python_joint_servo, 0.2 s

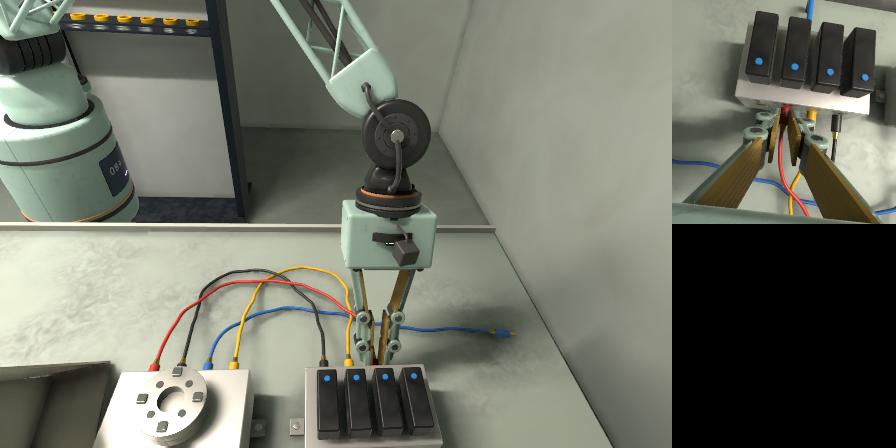R joints 34 54 80 -33 37 82, 795 -644 67, 0 -40 -92, -100 0 1, 13. Torso joints 159. Camera 682 -939 599, 8 75 -66, 100 -6 6
arm.servo_j([0.587, 0.942, 1.401, -0.584, 0.650, 1.423])
arm.gripper.move(0.013)
torso.move(0.159)

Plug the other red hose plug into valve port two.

arm.servo_j([0.587, 0.942, 1.409, -0.619, 0.636, 1.457])
arm.gripper.move(0.030)
